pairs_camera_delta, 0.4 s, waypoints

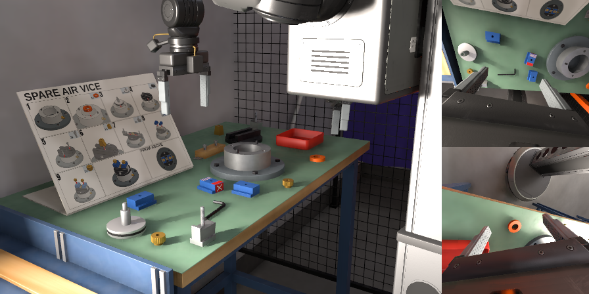R 353 -55 1396, -11 99 -6, -3 -6 -100, 110. L -80 -97 1075, 2 96 27, 69 -21 70, 110. Base. Camera 427, -2 -96 -27

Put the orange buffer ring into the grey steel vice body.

R: position x=-52 y=-15 z=-30 rotation rx=+11.7 ry=-26.1 rz=-5.9 | L: position x=+0 y=+0 z=+0 | base forward=+0 left=+0 turn_left=+0.0
